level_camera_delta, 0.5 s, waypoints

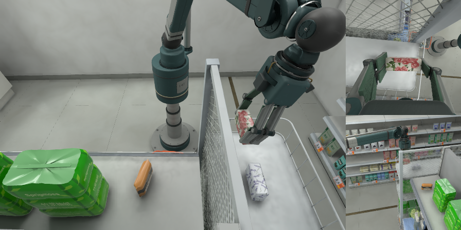R 208 481 395, -27 96 1, -4 -2 100, 103. Camera 619, -3 74 68, 100 4 0

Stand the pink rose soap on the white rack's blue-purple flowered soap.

R524519397498500500494
